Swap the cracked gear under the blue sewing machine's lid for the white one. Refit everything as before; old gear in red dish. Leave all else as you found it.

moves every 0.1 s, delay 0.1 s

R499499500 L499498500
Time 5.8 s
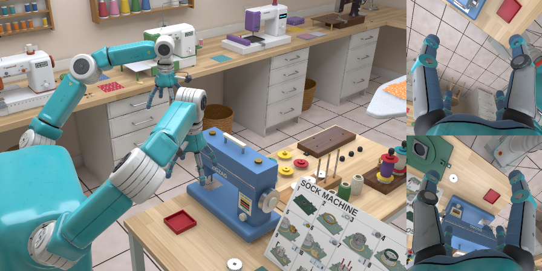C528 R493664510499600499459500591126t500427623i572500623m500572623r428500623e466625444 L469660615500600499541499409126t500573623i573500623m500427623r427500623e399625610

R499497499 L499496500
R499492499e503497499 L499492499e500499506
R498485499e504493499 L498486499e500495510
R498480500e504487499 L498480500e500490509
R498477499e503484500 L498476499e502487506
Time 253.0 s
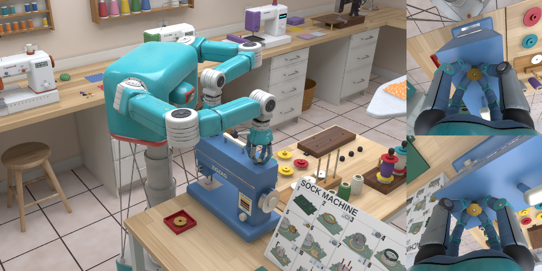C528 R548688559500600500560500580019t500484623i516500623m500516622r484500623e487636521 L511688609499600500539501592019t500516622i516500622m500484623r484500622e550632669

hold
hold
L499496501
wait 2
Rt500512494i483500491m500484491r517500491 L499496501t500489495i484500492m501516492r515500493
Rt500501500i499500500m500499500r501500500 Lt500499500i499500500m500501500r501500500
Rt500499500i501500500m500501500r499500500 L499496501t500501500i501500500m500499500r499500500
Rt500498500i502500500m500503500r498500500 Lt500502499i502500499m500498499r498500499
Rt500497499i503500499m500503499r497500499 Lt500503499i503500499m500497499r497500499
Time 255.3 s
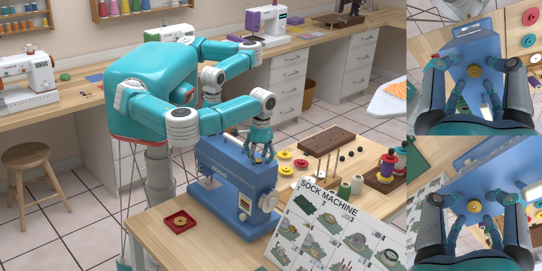C528 R549686559500600500560500580049t500469623i532500623m500531623r469500623e487635521 L511686609499600500539501592050t500531623i531500623m500468623r469500623e550630670

R499465501 L499465500
R499462500 L499462500
R499463500 L499463501
R499465500e497477504 L499466501
R499473501e496477504 L499474500
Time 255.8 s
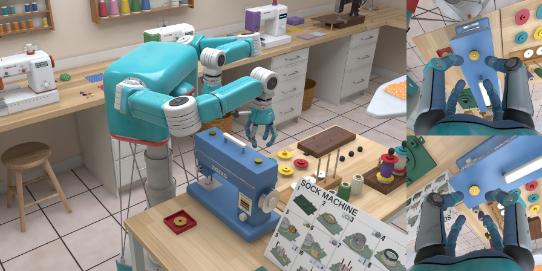C528 R549667559500600500560500580049t500469623i532500623m500531623r469500623e487626522 L511667609500600500539501592050t500531623i531500623m500468623r469500623e548621670

R499484501e498489502 L499485500
R499494500e500497501 L499493500
hold
hold
R499498501
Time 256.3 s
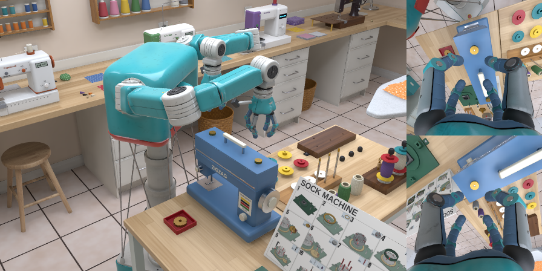C528 R549660559500600500560500580049t500469623i532500623m500531623r469500623e486620524 L511660609499600500539501592050t500531623i532500623m500468623r469500623e547617670

hold
hold
hold
L499501500
hold
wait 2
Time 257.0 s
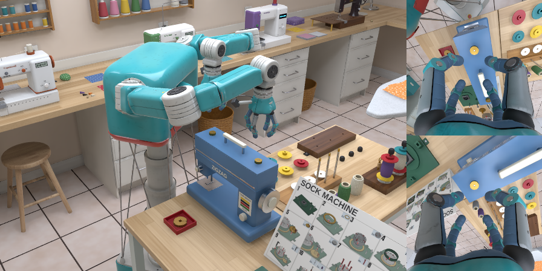C528 R549660559500600500560500580049t500469623i532500623m500531623r469500623e486620524 L511660609499600500539501592050t500531623i532500623m500468623r469500623e547617670

hold
hold
hold
hold
hold
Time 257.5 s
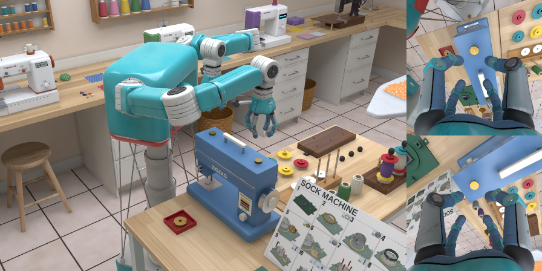C528 R549660559500600500560500580049t500469623i532500623m500531623r469500623e486620524 L511660609499600500539501592050t500531623i532500623m500468623r469500623e547617670

hold
hold
hold
hold
hold
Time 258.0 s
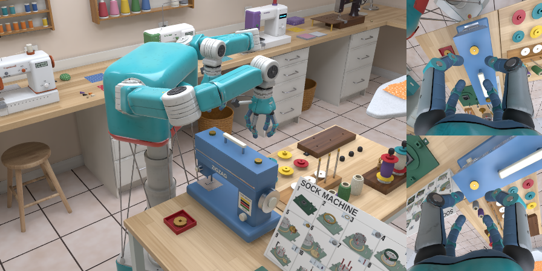C528 R549660559500600500560500580049t500469623i532500623m500531623r469500623e486620524 L511660609499600500539501592050t500531623i532500623m500468623r469500623e547617670

done
